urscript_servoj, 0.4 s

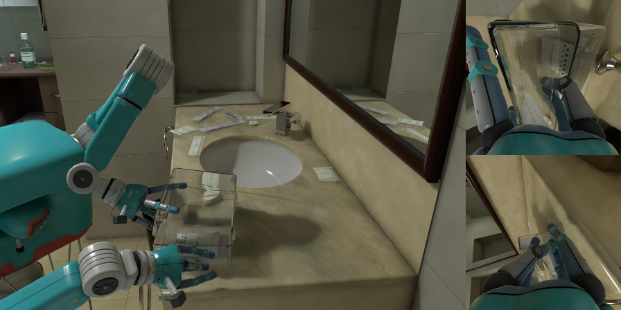R joints 80 12 -38 71 71 -46 -147, 605 162 65, 30 88 -37, -79 2 -61, 0, tips 0 19 113, 18 0 131, 0 22 130, -18 0 131. L joints 147 42 -119 138 -99 93 19, 432 223 73, 65 56 -51, 18 -77 -61, 77, tips 0 5 122, 96 0 108, 0 -86 117, -7 0 119. Torso joints 202. Camera 1040 -292 583, -58 71 -40, 78 63 0
servoj([1.3929, 0.2147, -0.6614, 1.2447, 1.2407, -0.8085, -2.5665]) # right
rq_move(255) # right
set_thumb([0.000, 0.019, 0.113]) # right
set_index([0.018, 0.000, 0.131]) # right
set_middle([0.000, 0.022, 0.130]) # right
set_ring([-0.018, 0.000, 0.131]) # right
servoj([2.5644, 0.7388, -2.0710, 2.4022, -1.7345, 1.6172, 0.3304]) # left
rq_move(100) # left
set_thumb([0.000, 0.005, 0.122]) # left
set_index([0.096, 0.000, 0.108]) # left
set_middle([0.000, -0.086, 0.117]) # left
set_ring([-0.007, 0.000, 0.119]) # left
set_torso([0.202])

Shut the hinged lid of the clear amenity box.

servoj([1.3929, 0.2150, -0.6616, 1.2456, 1.2400, -0.8087, -2.5657]) # right
set_thumb([0.000, 0.021, 0.111]) # right
set_index([0.018, 0.000, 0.130]) # right
set_middle([0.000, 0.020, 0.130]) # right
set_ring([-0.018, 0.000, 0.130]) # right
servoj([2.5886, 0.7702, -2.0619, 2.3918, -1.7189, 1.6185, 0.2816]) # left
rq_move(120) # left
set_thumb([0.000, -0.002, 0.118]) # left
set_index([0.098, 0.000, 0.106]) # left
set_middle([0.000, -0.093, 0.111]) # left
set_ring([0.001, 0.000, 0.115]) # left
